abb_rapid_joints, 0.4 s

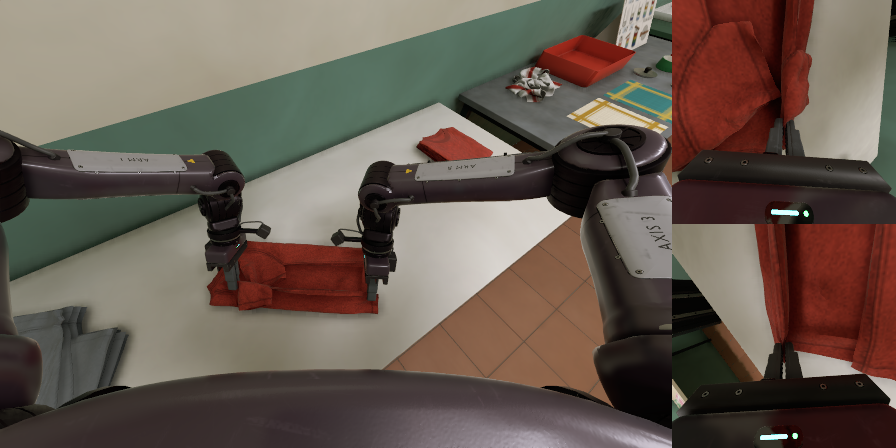R joints 89 22 -115 94 -73 25 73, 347 -85 41, -49 3 -87, 87 -5 -49, 4. L joints 97 38 -127 92 -77 26 45, 373 251 45, -49 3 -87, -87 5 49, 4. Torso joints 738. Base. Head 0 54. Camera 129 1 638, 58 0 -82, 0 -100 0
T_ROB_R: MoveAbsJ [88.7,22.1,-115.2,93.6,-72.6,24.9,72.9], vmax, fine, tool0;
T_ROB_R: g_MoveTo 3.8;
T_ROB_L: MoveAbsJ [96.6,37.5,-127.4,92.3,-76.7,26.0,45.5], vmax, fine, tool0;
T_ROB_L: g_MoveTo 4.2;
Set_torso [737.6];
Set_base [0.0,0.0,0.0];
Set_head [0.0,54.4];

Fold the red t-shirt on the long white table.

T_ROB_R: MoveAbsJ [88.4,17.3,-120.0,84.9,-71.4,32.7,68.1], vmax, fine, tool0;
T_ROB_R: g_MoveTo 5.1;
T_ROB_L: MoveAbsJ [94.5,30.2,-131.3,82.5,-76.9,33.3,41.1], vmax, fine, tool0;
T_ROB_L: g_MoveTo 6.3;
Set_head [0.0,54.3];
